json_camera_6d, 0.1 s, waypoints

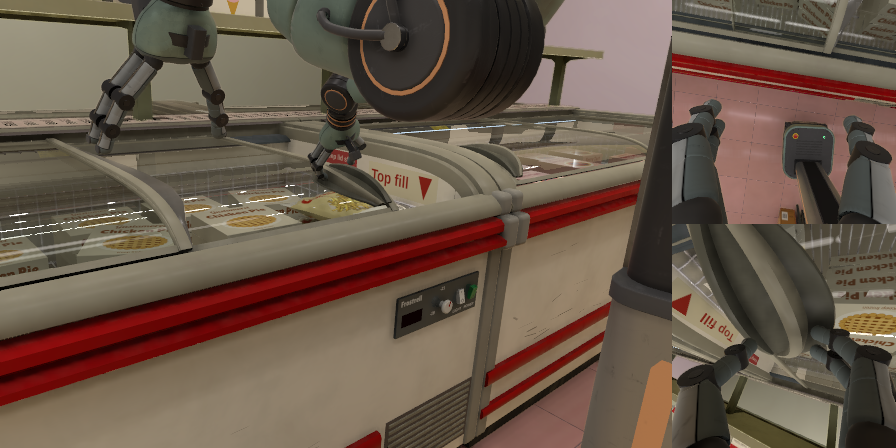R 1 -132 1198, -6 52 85, -88 38 -30, 57, tips 0 -38 145, 12 36 146, -12 36 146. L -199 -107 617, -28 82 50, 69 -18 70, 126, tips 0 75 145, 12 -74 147, -12 -74 147. Camera 1131, 4 -96 -29
{"right": {"position": [0.001, -0.132, 1.198], "rotation": [0.476, 0.764, -0.436, -0.877, 0.378, -0.296], "gripper": 0.057, "thumb": [0.000, -0.038, 0.145], "index": [0.012, 0.036, 0.146], "middle": [-0.012, 0.036, 0.146]}, "left": {"position": [-0.199, -0.107, 0.617], "rotation": [-0.661, -0.545, 0.516, 0.695, -0.184, 0.695], "gripper": 0.126, "thumb": [0.000, 0.075, 0.145], "index": [0.012, -0.074, 0.147], "middle": [-0.012, -0.074, 0.147]}}

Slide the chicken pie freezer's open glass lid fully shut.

{"right": {"position": [0.019, -0.129, 1.217], "rotation": [0.473, 0.772, -0.426, -0.878, 0.374, -0.297], "gripper": 0.058, "thumb": [0.000, -0.038, 0.145], "index": [0.012, 0.037, 0.146], "middle": [-0.012, 0.037, 0.146]}, "left": {"position": [-0.199, -0.107, 0.617], "rotation": [-0.664, -0.537, 0.521, 0.695, -0.185, 0.695], "gripper": 0.126, "thumb": [0.000, 0.075, 0.145], "index": [0.012, -0.074, 0.147], "middle": [-0.012, -0.074, 0.147]}}
